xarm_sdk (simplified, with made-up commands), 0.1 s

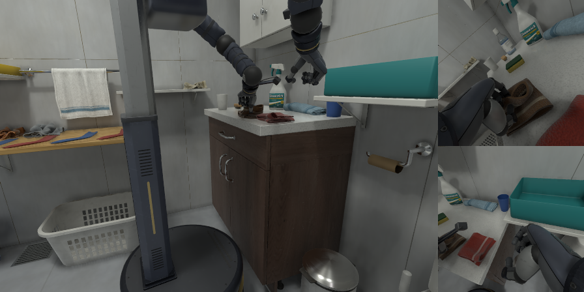R 370 -248 1003, -2 60 -80, 99 -8 -9, 18, tips 17 24 106, 17 70 108, 7 43 74, -10 41 66, -22 39 60. L 379 60 885, 12 27 -96, -37 -88 -29, 0, tips 17 -39 105, 19 -56 108, 6 -45 63, -10 -43 56, -22 -42 51. Base. Camera -162 -812 1000, 38 89 -26, 91 -41 -3
right.set_servo_cartesian([369.7, -247.9, 1003.5, -173.8, -36.4, 81.5])
right.set_gripper_position(156)
right.move_thumb(16.8, 24.1, 106.2)
right.move_index(16.8, 70.0, 107.8)
right.move_middle(6.6, 43.5, 74.4)
right.move_ring(-10.2, 40.7, 66.1)
right.move_little(-21.6, 38.8, 60.0)
left.set_servo_cartesian([379.2, 59.8, 885.1, -163.1, -0.2, -22.9])
left.set_gripper_position(0)
left.move_thumb(17.4, -38.7, 104.8)
left.move_index(19.3, -55.9, 107.8)
left.move_middle(6.4, -44.8, 62.7)
left.move_ring(-10.1, -43.3, 55.7)
left.move_little(-22.0, -42.0, 50.7)
base.move(0.0, 0.0, 0.0)

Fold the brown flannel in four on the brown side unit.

right.set_servo_cartesian([369.6, -248.1, 1003.4, -173.8, -36.4, 81.5])
right.move_thumb(16.8, 23.7, 106.6)
right.move_index(16.6, 70.5, 107.4)
right.move_middle(6.6, 43.0, 73.6)
right.move_ring(-10.2, 40.7, 66.2)
right.move_little(-21.4, 38.8, 60.0)
left.set_servo_cartesian([378.6, 58.5, 885.0, -163.1, -0.2, -22.9])
left.set_gripper_position(5)
left.move_thumb(18.4, -44.7, 102.8)
left.move_index(20.3, -48.9, 103.8)
left.move_middle(6.4, -44.8, 63.7)
left.move_ring(-10.1, -43.3, 56.7)
left.move_little(-21.5, -41.7, 50.9)
